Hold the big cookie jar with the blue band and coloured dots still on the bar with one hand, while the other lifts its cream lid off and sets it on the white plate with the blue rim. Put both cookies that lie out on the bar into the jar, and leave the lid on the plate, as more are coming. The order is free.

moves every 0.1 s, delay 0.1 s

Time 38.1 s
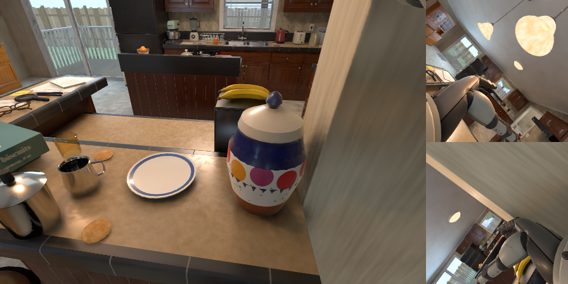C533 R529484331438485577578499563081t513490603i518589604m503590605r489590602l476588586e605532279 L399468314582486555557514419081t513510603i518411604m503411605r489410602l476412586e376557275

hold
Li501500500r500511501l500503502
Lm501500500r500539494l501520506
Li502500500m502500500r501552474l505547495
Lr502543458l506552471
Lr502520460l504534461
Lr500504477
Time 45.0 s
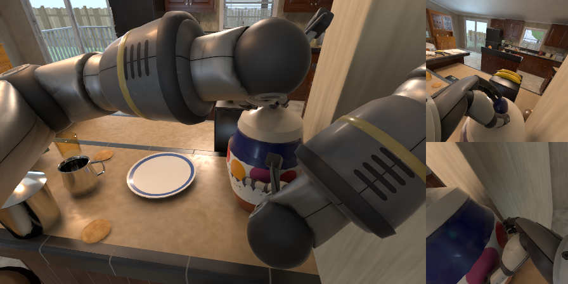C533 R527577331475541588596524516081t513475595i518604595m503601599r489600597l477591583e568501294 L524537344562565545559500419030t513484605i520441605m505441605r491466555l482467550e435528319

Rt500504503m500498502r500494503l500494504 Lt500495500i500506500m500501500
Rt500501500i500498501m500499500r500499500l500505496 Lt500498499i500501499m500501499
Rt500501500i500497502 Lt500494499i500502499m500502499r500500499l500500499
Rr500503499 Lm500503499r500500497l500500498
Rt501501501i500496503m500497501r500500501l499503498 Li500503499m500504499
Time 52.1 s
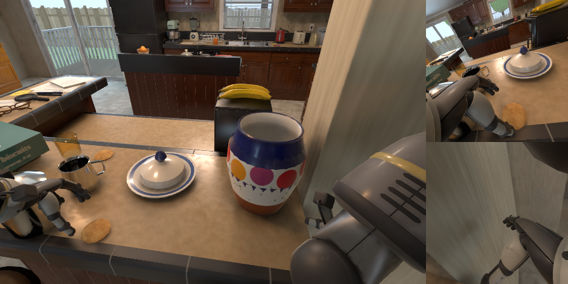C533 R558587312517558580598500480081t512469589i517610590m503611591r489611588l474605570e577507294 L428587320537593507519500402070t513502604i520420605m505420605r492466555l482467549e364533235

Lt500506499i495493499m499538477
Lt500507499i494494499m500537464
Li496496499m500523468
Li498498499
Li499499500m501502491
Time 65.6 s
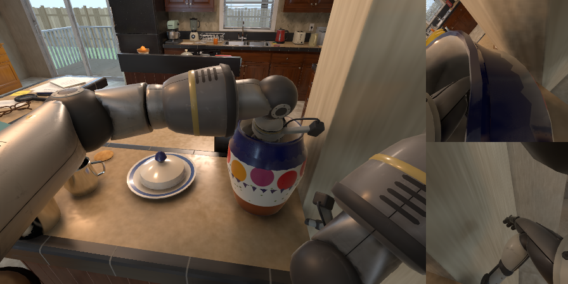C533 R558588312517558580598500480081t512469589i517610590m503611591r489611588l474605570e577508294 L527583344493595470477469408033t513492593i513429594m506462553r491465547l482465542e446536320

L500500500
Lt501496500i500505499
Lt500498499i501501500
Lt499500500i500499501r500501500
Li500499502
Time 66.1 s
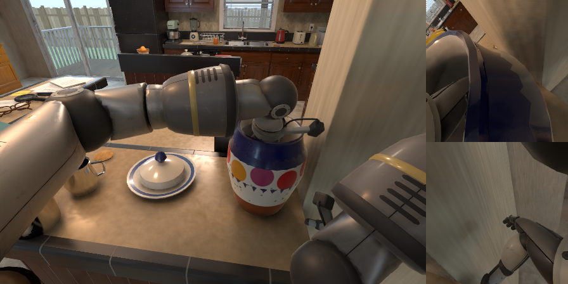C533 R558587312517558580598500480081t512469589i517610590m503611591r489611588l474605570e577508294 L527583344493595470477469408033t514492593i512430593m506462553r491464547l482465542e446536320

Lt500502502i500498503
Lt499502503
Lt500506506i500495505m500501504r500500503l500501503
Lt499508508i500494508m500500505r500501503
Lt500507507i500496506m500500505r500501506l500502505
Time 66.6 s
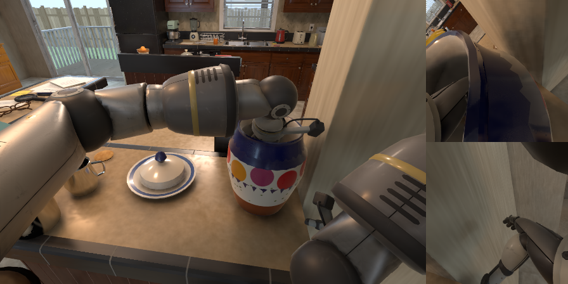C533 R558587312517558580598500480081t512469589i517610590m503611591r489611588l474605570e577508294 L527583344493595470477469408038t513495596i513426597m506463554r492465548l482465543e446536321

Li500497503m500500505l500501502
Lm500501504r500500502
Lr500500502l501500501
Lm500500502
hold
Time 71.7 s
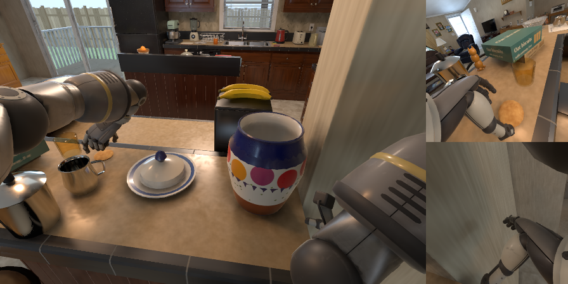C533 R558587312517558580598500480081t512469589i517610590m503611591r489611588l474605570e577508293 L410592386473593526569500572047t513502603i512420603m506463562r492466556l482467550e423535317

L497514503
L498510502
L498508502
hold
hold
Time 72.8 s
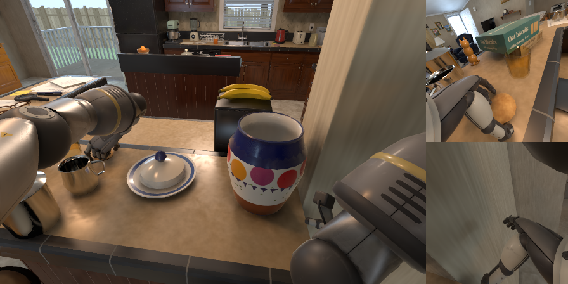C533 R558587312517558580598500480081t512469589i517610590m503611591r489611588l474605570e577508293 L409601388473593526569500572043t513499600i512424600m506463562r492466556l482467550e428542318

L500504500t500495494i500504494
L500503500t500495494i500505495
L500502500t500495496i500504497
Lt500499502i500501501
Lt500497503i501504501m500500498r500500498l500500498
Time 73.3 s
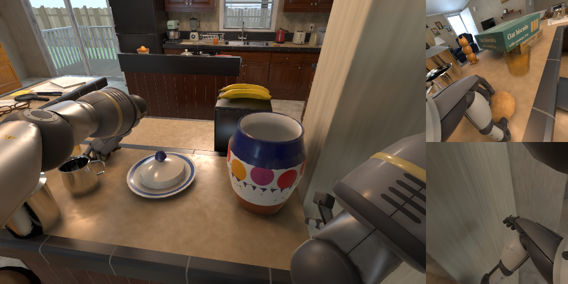C533 R558587312517558580598500480081t512469589i517610590m503611591r489611588l474605570e577508293 L408603388473593526569500572034t513493592i512429592m506463562r492466556l482467550e429543318

Lt500496502i501506500m500500497
L500500500i501505500r500500497l501500498
L500498500t499496500i500505499m500500497l501500498
L500494500m500500497r500500498
L500490500t500495500i501506499r500500498l500500498
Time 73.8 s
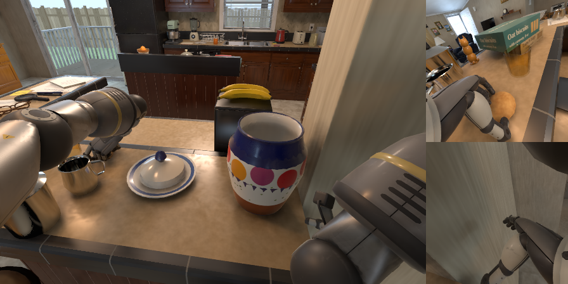C533 R558587312517558580598500480081t512469589i517610590m503611591r489611588l474605570e577508293 L409602388473593526569500572033t513492594i513430594m506463559r492466553l482467548e428543318

L502486501499502500500e500487501
L509477505497508499500t500495499i501505499m500500497r500500498l500500498e500481501
L518468508495515498500
L526464509493522498500r500500498l500499498
L532462510492528497500m500499498r500500498
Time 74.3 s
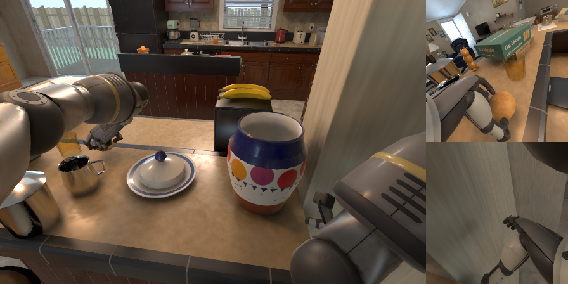C533 R558587312517558580598500480081t512469589i517610590m503611591r489611588l474605570e577507293 L413592390477594525577502563033t513492594i513430593m506463555r492467550l482467545e427535318

L535467508491530497500
L536474505491531497500
L536478500491531496500r500499499l500499499
L536478496492531496500e492477495
L537477491492531497500
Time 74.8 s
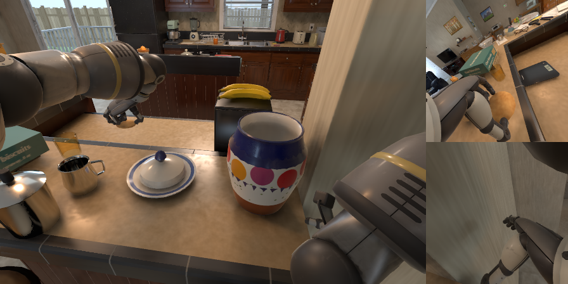C533 R558587312517558580598500480081t512469589i517610590m503611591r489611588l474605570e577507293 L432575393495598517599503512034t512493594i513430593m506462553r492466549l482466544e424522316

L539475486492531497500
L541473481492531497500t501495499r500499499
L542471478492532497500
L543470476493532497500e494480491
L544471474493531497500e498480492
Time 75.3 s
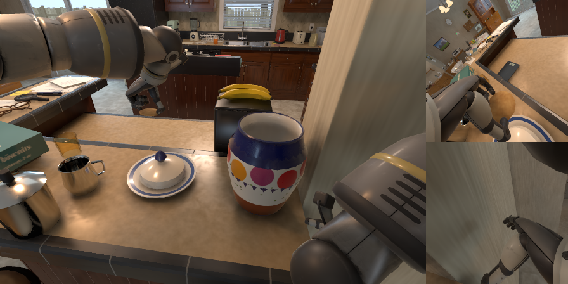C533 R558587312517558580598500480081t512469589i517610590m503611591r489611588l474605570e577508293 L454561384506600501588496453034t513493594i513430593m506462553r492465547l482465543e420511312

L546473474494531497500
L546475475494532497500
L545478475494532498500
L546480476495532498500
L546484477495532498500e513492501
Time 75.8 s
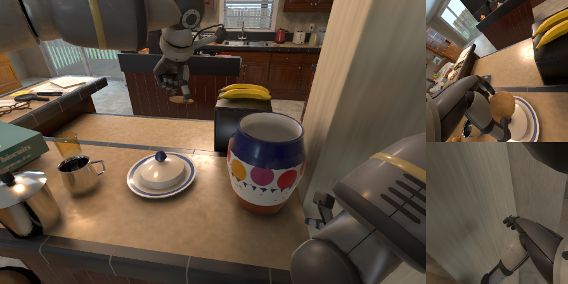C533 R558587312517558580598500480081t512469589i517610590m503611591r489611588l474605570e577508294 L479547369506599486546485413034t513493594i513430593m506462553r492465547l482465543e420504310

L545488477495532499500
L544491476495532500500
L544494475495532500500
L547497474495531500500
L549501473495529500500e529501506
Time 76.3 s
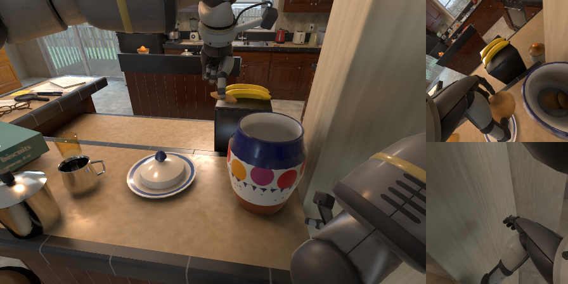C533 R558587312517558580598500480081t512469589i517610590m503611591r489611588l474605570e577508294 L503540355495597476488476404034t513493594i513430593m506462553r492465547l482465543e429502311

L544503476496525500500e528501505
L536502480497519500500e525502504
L525503487498513500500
L516502491498508500500
L508501496499504500500
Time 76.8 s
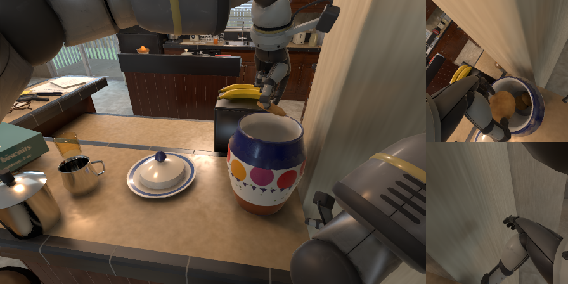C533 R558587312517558580598500480081t512469589i517610590m503611591r489611588l474605570e577508294 L524541343484595475450470419034t513493594i513430593m506462553r492465547l482465543e443503314

hold
hold
L499500500
L499501500
L500508500
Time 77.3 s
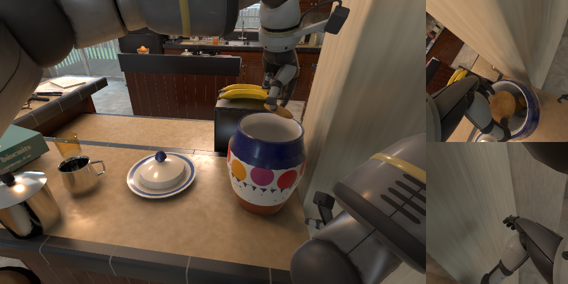C533 R558587312517558580598500480081t512469589i517610590m503611591r489611588l474605570e577508294 L526542342483595474447469421034t513493594i513430593m506462553r492465547l482465543e445503314

L499517500
L499523500
L499525500
L500525501
L500526501e499509503
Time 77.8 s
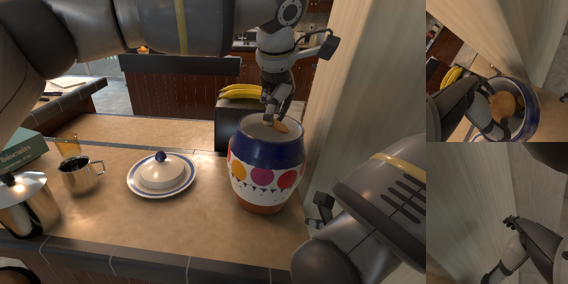C533 R558587312517558580598500480081t512469589i517610590m503611591r489611588l474605570e577508294 L526551342483595474447469421034t513493594i513430593m506462553r492465547l482465543e444508316

L501528501
L501531501498499501500
L500534501497500502500
L500537500496500503500
L500537500495500503500
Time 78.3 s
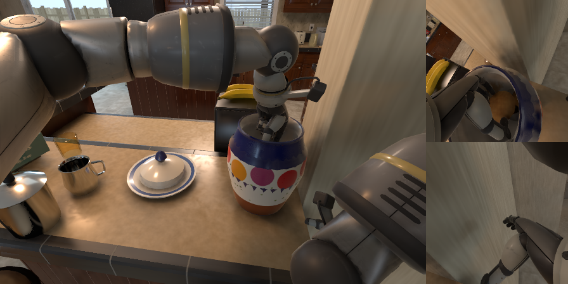C533 R558587312517558580598500480081t512469589i517610590m503611591r489611588l474605570e577508294 L526567343481594472448466422034t513493594i513430593m506462553r492465547l482465543e444515318

L500534500495500503500e508516503
L501526500497500502500e507511502
L501518500498500501500e504507501
L500509501e503504501
Le500501500
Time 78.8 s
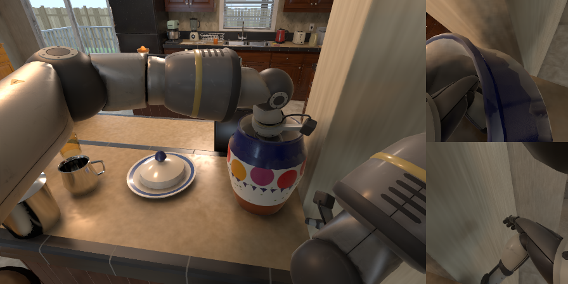C533 R558587312517558580598500480081t512469589i517610590m503611591r489611588l474605570e577508293 L526583342477591465450458424034t513493594i513430593m506462553r492465547l482465543e447523320

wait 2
Lt500496500i500503500r500499500
Lt500499500i500501500
Lt500500501i500500501r500501500
Lt500501501i500499501r500501500
Lt500502502i500499502
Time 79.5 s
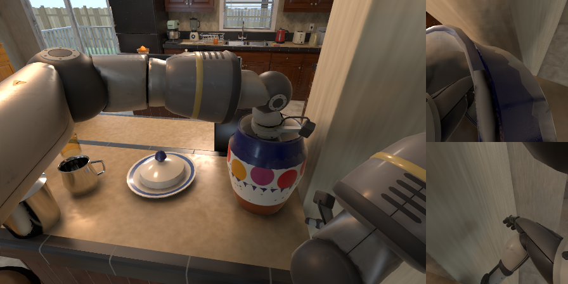C533 R558587312517558580598500480081t512469589i517610590m503611591r489611588l474605570e577507293 L526583342477591465450458424034t513493594i513430594m506462553r492464547l482465543e448523320

Lt500503502i500497503m500500501r500500501l500500501
Lt500506506i500493507m500501504r500501503
Lt500507508i500495508m500501506l500502504
Lt500504506m500501506r500501505l500501503
Li500497503m500500505
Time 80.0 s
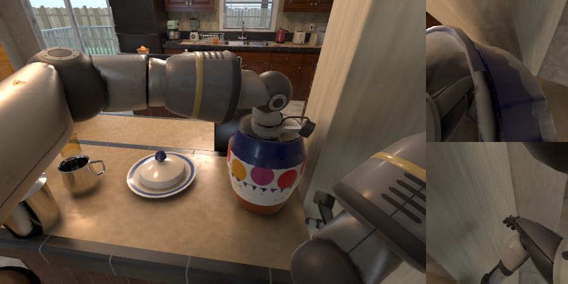C533 R558587312517558580598500480081t512469589i517610590m503611591r489611588l474605570e577507293 L526583342477591465450458424043t513499600i512423601m506463557r492466550l482465545e448523320

Lt499501500r500500503l501501503
Lm500500502r499500503l501501503
L500499500
L500491500501500500500t500501500
L500481500502500499500l500500501
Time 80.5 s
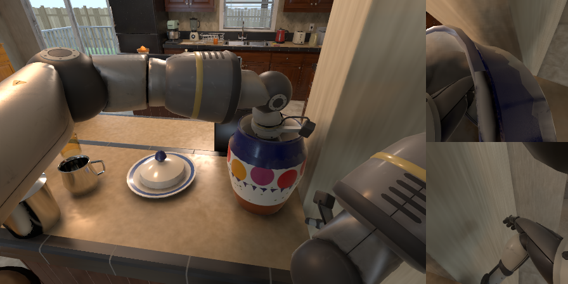C533 R558587312517558580598500480081t512469589i517610590m503611591r489611588l474605570e577507293 L526583342477591465450458424047t512501603i512420604m506463562r492467555l482467549e448523320

L499472499504500498500
L499467499505500497500
L500465499504500497500
L500465500504500497500
L500464500503500498500
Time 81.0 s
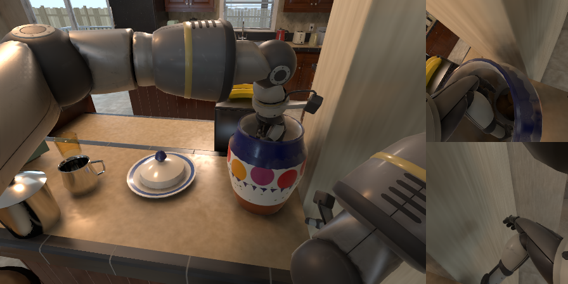C533 R558587312517558580598500480081t512469589i517610590m503611591r489611588l474605570e577507294 L526568342481594471448465422048t512502603i512420604m506464562r491467555l482467550e444516318

L499465499502500499500e498480494
L500465499
L499464499
L496464499500500498500
L490465499501499494500
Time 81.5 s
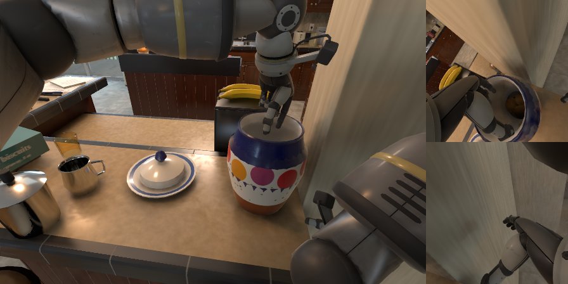C533 R558587312517558580598500480081t512469589i517610590m503611591r489611588l474605570e577508294 L526549342483595475448469421047t512502603i512420604m506464562r491467555l482467550e443506315

L477471499502496484500
L464480497503494475500e430511490
L453488497504493470500e417521482
L450493496504492469500
L451496495503492470500
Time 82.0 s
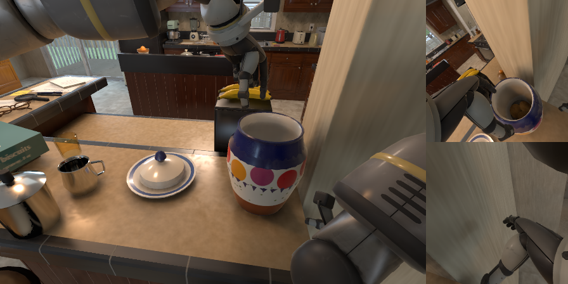C533 R558587312517558580598500480081t512469589i517610590m503611591r489611588l474605570e578508293 L512535341518596479447492415047t512502603i512420604m506464562r491467555l482467550e417509310

L453499494503492471500
L457500494503493474500
L463499495503494479500
L473499497502496486500
L483499499501498492500
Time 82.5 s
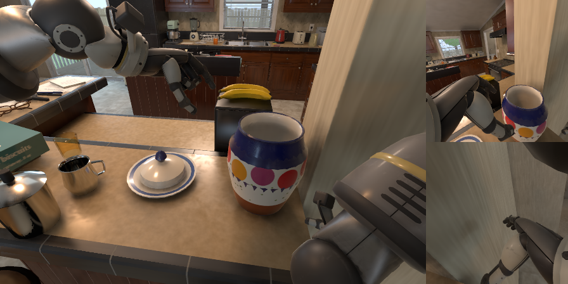C533 R558587312517558580598500480081t512469589i517610590m503611591r489611588l474605570e578508294 L489533339565576491463521409047t512502603i512420604m506464562r491467555l482467550e383526290

L493500500
L498501500500500499500
hold
L500500500
hold
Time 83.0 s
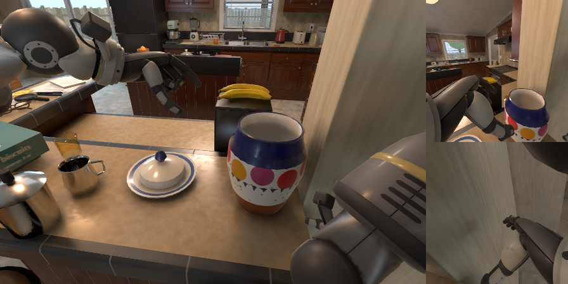C533 R558587312517558580598500480081t512469589i517610590m503611591r489611588l474605570e577508293 L485533338571571493466525409047t512502603i512420604m506464562r491467555l482467550e378529284

hold
hold
hold
hold
hold
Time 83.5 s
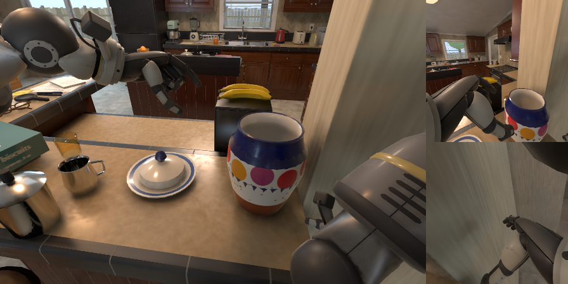C533 R558587312517558580598500480081t512469589i517610590m503611591r489611588l474605570e577508293 L485533338570571493466524409047t512502603i512420604m506464562r491467555l482467550e378529284

hold
hold
hold
hold
hold
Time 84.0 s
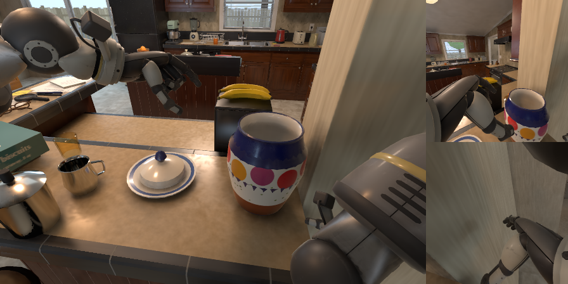C533 R558587312517558580598500480081t512469589i517610590m503611591r489611588l474605570e577508293 L485533338570571493466524409047t512502603i512420604m506464562r491467555l482467550e378529284

done
